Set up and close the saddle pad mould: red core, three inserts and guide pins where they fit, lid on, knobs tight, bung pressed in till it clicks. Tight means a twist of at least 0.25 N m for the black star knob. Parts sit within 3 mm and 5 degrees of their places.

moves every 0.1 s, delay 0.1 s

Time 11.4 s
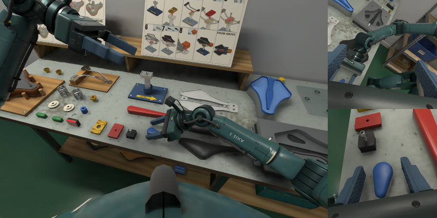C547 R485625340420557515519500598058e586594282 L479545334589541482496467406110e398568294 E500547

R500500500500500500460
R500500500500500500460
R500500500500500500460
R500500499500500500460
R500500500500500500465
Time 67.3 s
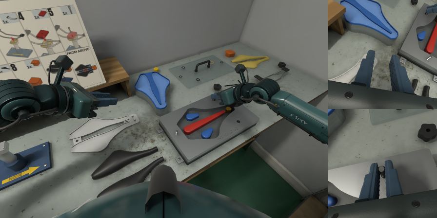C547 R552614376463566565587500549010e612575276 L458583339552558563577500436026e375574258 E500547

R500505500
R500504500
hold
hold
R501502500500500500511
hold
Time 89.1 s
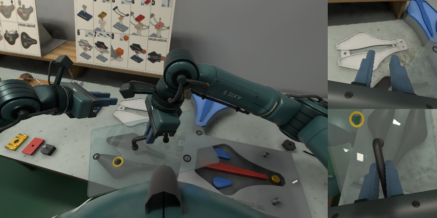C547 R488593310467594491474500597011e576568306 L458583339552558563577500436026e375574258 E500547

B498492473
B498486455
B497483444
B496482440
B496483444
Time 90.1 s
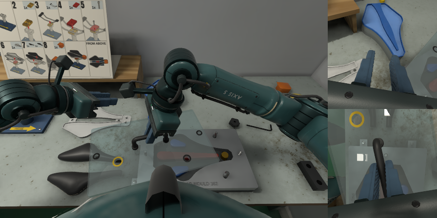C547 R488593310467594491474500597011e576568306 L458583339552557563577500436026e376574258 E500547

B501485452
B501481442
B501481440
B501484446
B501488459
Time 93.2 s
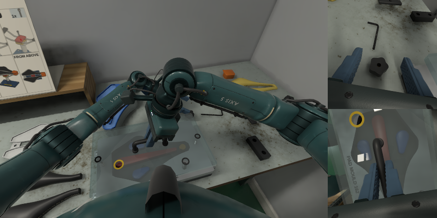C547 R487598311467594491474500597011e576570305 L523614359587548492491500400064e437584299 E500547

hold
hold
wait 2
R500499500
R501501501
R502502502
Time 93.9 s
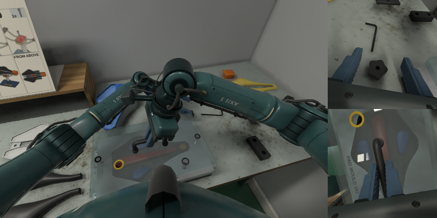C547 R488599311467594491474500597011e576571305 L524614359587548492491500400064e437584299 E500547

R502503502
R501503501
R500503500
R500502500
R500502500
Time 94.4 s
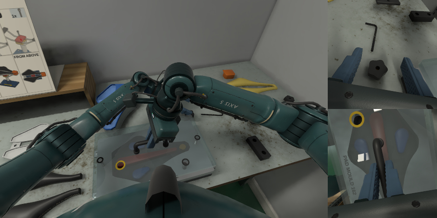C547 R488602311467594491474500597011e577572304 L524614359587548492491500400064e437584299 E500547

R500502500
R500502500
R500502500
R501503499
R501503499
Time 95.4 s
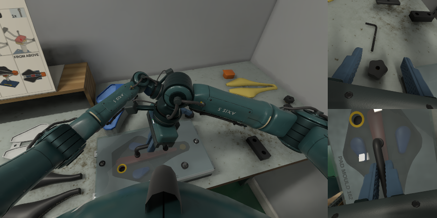C547 R488607311467594491474500597011e577574302 L524614359587548492491500400064e437584299 E500547

R500502499
hold
R501499500500500500500
hold
hold
R500501500500500500515
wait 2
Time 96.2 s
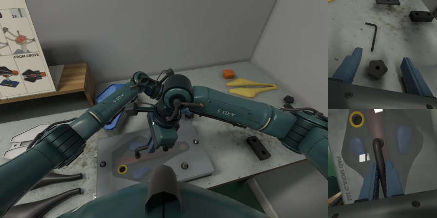C547 R488608312468594491474500597017e577575302 L524614359587548492491500400064e437584299 E500547

hold
hold
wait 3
L501504500
L501508500
L502513500
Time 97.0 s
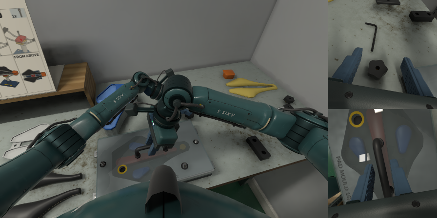C547 R488608311468594491474500597026e577575302 L524615359587548492491500400064e438585299 E500547

L503515500
L503517500
L503517500
L502514500
L501510500
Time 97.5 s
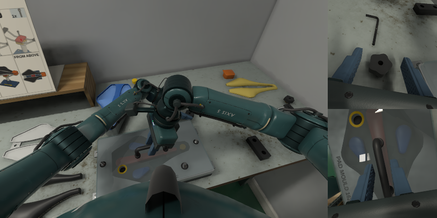C547 R488608311468594491474500597026e577575302 L525623359587548492491500400064e442586299 E500547

L501505500
hold
hold
L500500501500500500460
L499500501500500500460
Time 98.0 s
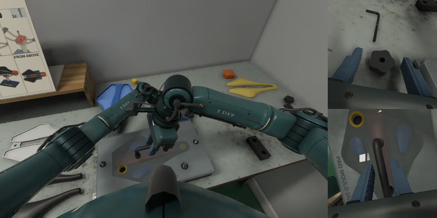C547 R488608311468594491474500597026e577575302 L526625359587548492491500400063e443586299 E500547

L500500500500500500460
L500500500500500500460
L500500500500500500460
hold
hold
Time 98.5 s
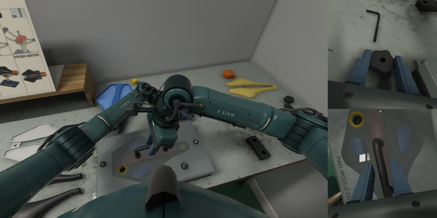C547 R488608311468594491474500597026e577575302 L525625359587548492491500400036e443586299 E500547

hold
R500490500 L499489499
R502479501500501500500 L497477499
R512474505500505500500 L488466498
R525477511500510500536 L477460497e472498499
R539484519500516501500 L467455496e465497497
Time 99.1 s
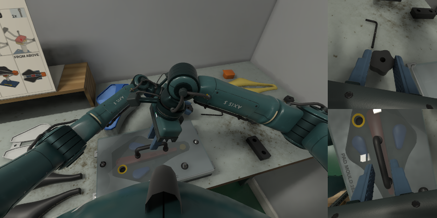C547 R493599314467594494481500598029e582570303 L520612359587549493492500400036e434585299 E500547

R550493525500520502500 L460455494500499500500
R555498526500522502500 L453461489
R555498527500523502500 L448470483499499499500
R555498527500523502500 L444482477499499499500
R556499527500522501500 L444491473
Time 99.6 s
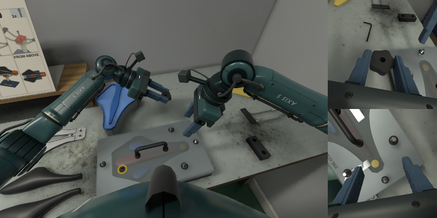C547 R522596328463593509522500598062e606567289 L495593351587549495495500400036e409584292 E500547

R556499527501522501500 L447498467499499500500
R556498528501523501500 L450502461
R557499527501523501500 L454505455500499499500
R557499527501522502500 L459507451500498499500
R557500527501522502500 L463510448
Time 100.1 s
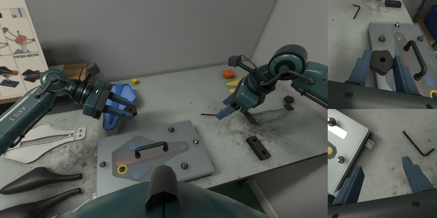C547 R553595342467591525560500580062e620561274 L469594329587549498498500400036e385582267 E500547

R557500527502523501500 L467513448499499499500e466482441
R557501527502523500500 L472517452499499499500
R557501528502522500500 L478519457500499500500
R558502528502522501500 L485518466
R558503527502523501500 L491515476
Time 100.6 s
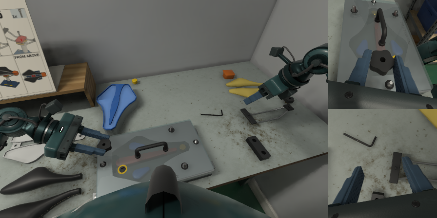C547 R584596357479590539587500549062e625558267 L456602305587549500500500400036e370570241 E500547

R558503526502523500500 L495509488
R558503526502523500500
R558506526502522500500
R557511527502522500500
R555517526502522500500
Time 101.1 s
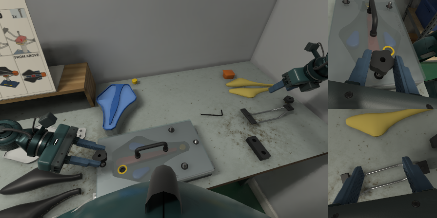C547 R616599371496588547600500509062e623559270 L455605302587549499499500400036e369568238 E500547

R553522524502521500500
R547525521502518499500
R538525517502515499500
R528522513501511499500
R519517510501508499500
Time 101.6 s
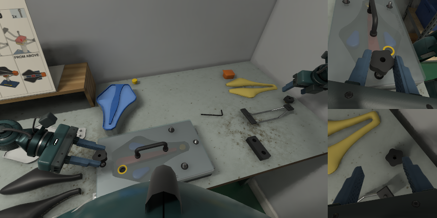C547 R639612380511587548597500478062e615562281 L455605302587549499499500400036e369568238 E500547

R509510506
hold
hold
hold
hold
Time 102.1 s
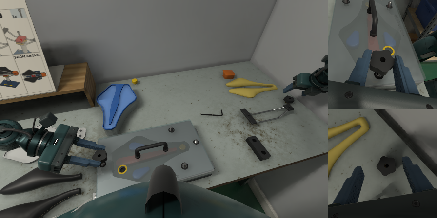C547 R641614382513587548597500474062e614563283 L455605302587549499499500400036e369568238 E500547

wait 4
L500501499
L498503498
R500500500500501500500 L497504498
L498504498
R499500501500500500500 L499504499
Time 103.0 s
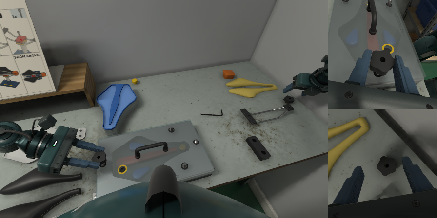C547 R641614382513587548596500474062e614563283 L454606301587549499499500400036e369568237 E500547

L500504500
R500500500 L500505500
L500504500
L500504500
L500504500
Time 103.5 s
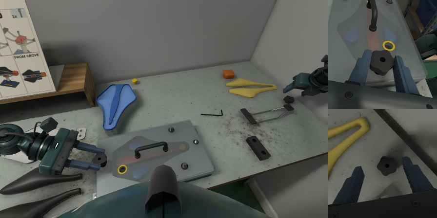C547 R641614382513587548597500474062e614563283 L454608301587549499499500400036e370569237 E500547

L500504500
L500504500
L500503500
hold
hold
L500501500500500500511
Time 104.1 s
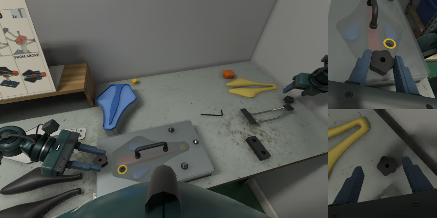C547 R641614382513587548597500474062e614563283 L454610301587549499499500400036e370570237 E500547

hold
hold
hold
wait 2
R501504500
R502508500
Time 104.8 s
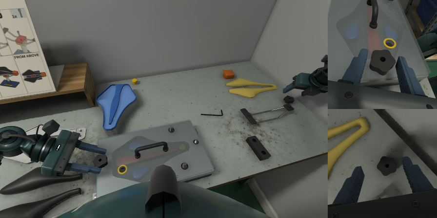C547 R641615382513587548597500474062e613563283 L454610301587549499499500400047e370570237 E500547

R503513501
R503515502
R502516502
R502516502
R501514502
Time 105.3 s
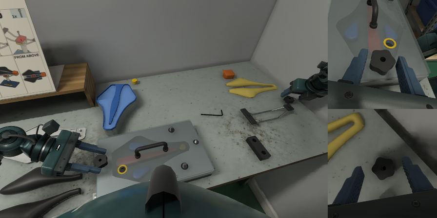C547 R643623382513587548597500474062e610565286 L454610301587549499499500400047e370570237 E500547

R500510501
hold
R500502500
hold
R500500500500500500460
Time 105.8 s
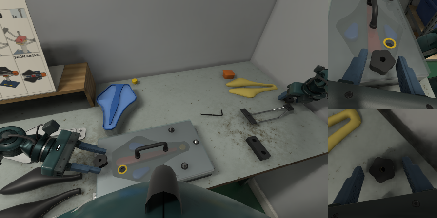C547 R643626383513587548597500474062e608566287 L454610301587549499499500400047e370570237 E500547

R500499500500500500460
R501500500500500500460
R501500500500500500460
R500500500500500500460
R500500500500500500490
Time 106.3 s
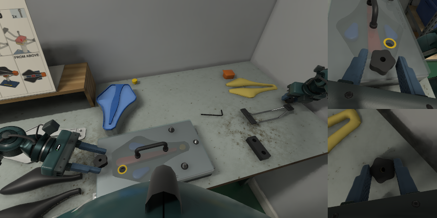C547 R643625383513587548597500474036e608566287 L454610301587549499499500400047e370570237 E500547

R500500500500500500490
R500500500500500500490
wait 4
R499489500 L500489500
R496478499 L500478500
R486469497500498500500 L500468499
R475466495500496500500 L500463499
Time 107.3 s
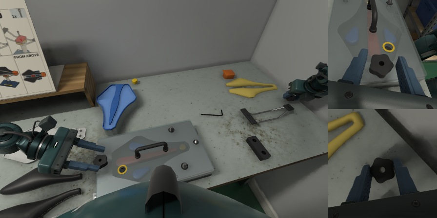C547 R641619382513587548597500474036e613564284 L454604301587549500499500400047e368565238 E500547

R468466493500495500500 L500465500
R465469492500495501500 L500473500
R470476493499496501500 L500485500
R478482496499497500500
R488491498
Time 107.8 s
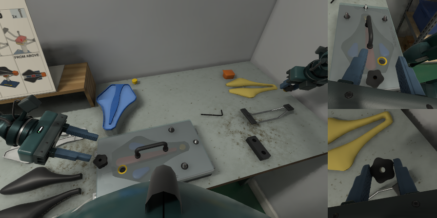C547 R626603379509587549598500482036e619560277 L454590301587549499499500400047e366557239 E500547

L500500500
R500500500
hold
hold
hold
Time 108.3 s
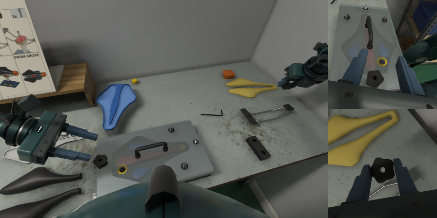C547 R624602379509587549598499482036e619560277 L454590301587549499499500400047e366557238 E500547

B499501500
B497504500
B493509500
B489514500
B486519500
B483523500
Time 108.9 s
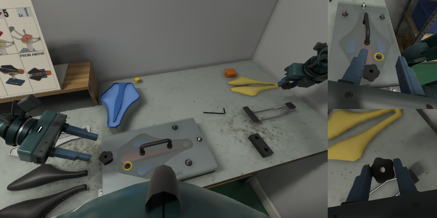C547 R624602379509587549598500482036e618560277 L454590301587549499499500400047e366557238 E500547

B480526500
B477529500
B474532500
B473535500
B472536501
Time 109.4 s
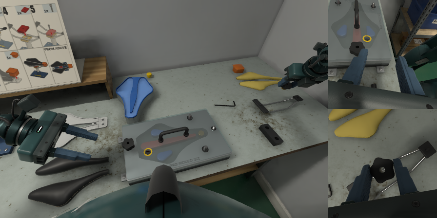C547 R624602379509587549598500482036e619560277 L454590301587549499499500400047e366557238 E500547

B471537501
B471537500
B471538500
B471537500
B472536500
